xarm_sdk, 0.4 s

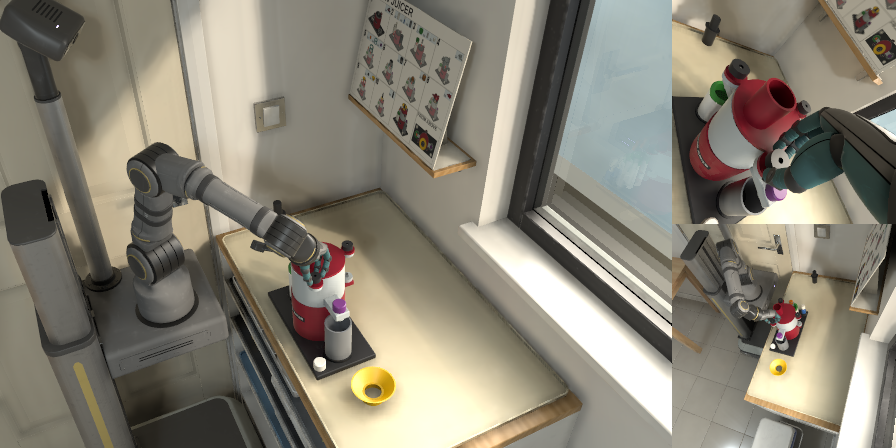R 337 -252 238, 0 0 -100, 85 53 0, 21, tips 12 23 105, 18 56 105, 3 57 105. Base. Camera -64 -1180 1177, 34 70 -62, 90 -44 0
arm.set_servo_cartesian([337.1, -252.2, 237.5, -179.7, 0.0, 122.3])
arm.set_gripper_position(218)
arm.move_thumb(12.3, 23.1, 104.8)
arm.move_index(18.2, 55.9, 105.3)
arm.move_middle(3.2, 56.8, 105.5)
base.move(0.0, 0.0, 0.0)

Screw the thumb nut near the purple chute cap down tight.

arm.set_servo_cartesian([338.5, -251.0, 236.8, -179.6, 0.0, 66.7])
arm.set_gripper_position(42)
arm.move_thumb(13.5, 38.0, 100.5)
arm.move_index(17.1, 47.8, 103.0)
arm.move_middle(3.2, 50.7, 103.1)
base.move(-0.1, 0.0, 0.0)
